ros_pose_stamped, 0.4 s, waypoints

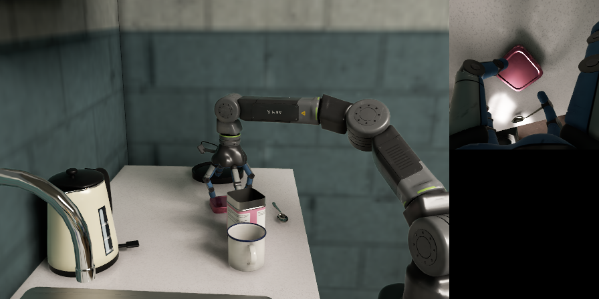R 597 -180 45, 3 -1 -100, -74 -68 -1, 81, tips 0 -47 147, 115 0 129, 0 50 147, -115 0 129. Camera 65 935 555, 42 -86 -29, -90 -44 0
pose: {position: {x: 0.5968, y: -0.1803, z: 0.0452}, orientation: {x: -0.915, y: 0.402, z: -0.016, w: 0.000}}
gripper: {position: 0.0808}
thumb: {thumb_x: 0.0000, thumb_y: -0.0468, thumb_z: 0.1470}
index: {index_x: 0.1146, index_y: 0.0004, index_z: 0.1292}
middle: {middle_x: 0.0000, middle_y: 0.0500, middle_z: 0.1468}
ring: {ring_x: -0.1145, ring_y: 0.0000, ring_z: 0.1291}

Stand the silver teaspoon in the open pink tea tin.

pose: {position: {x: 0.5229, y: -0.2145, z: 0.0552}, orientation: {x: -0.887, y: 0.462, z: -0.007, w: 0.000}}
gripper: {position: 0.0430}
thumb: {thumb_x: 0.0000, thumb_y: -0.0264, thumb_z: 0.1471}
index: {index_x: 0.1144, index_y: 0.0004, index_z: 0.1293}
middle: {middle_x: 0.0000, middle_y: 0.0300, middle_z: 0.1469}
ring: {ring_x: -0.1148, ring_y: 0.0001, ring_z: 0.1288}
